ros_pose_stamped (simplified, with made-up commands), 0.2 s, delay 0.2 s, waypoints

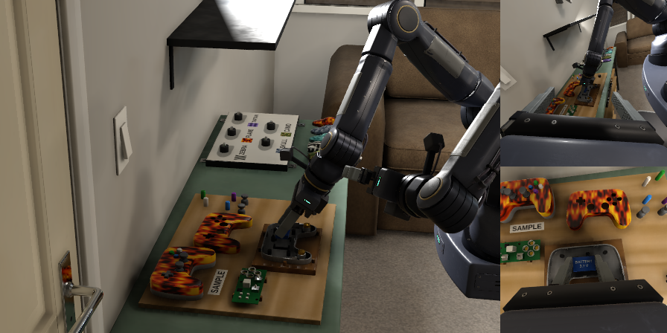R 515 77 893, 52 0 -85, -1 -100 0, 43. L 323 346 1132, 44 -86 -26, -86 -31 -40, 110. Base. Camera 358 1631 1700, 13 -91 -39, -99 -15 1
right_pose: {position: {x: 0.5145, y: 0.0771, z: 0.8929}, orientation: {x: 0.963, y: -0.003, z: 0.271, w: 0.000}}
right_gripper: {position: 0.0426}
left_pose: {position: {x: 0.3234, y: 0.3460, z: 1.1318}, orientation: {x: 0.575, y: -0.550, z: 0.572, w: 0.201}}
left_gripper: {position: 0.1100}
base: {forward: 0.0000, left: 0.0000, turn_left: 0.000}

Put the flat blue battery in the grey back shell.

right_pose: {position: {x: 0.5126, y: 0.0768, z: 0.8769}, orientation: {x: 0.944, y: -0.008, z: 0.328, w: -0.028}}
right_gripper: {position: 0.0326}
left_pose: {position: {x: 0.3234, y: 0.3457, z: 1.1319}, orientation: {x: 0.574, y: -0.550, z: 0.572, w: 0.201}}
base: {forward: 0.0003, left: 0.0005, turn_left: 0.000}
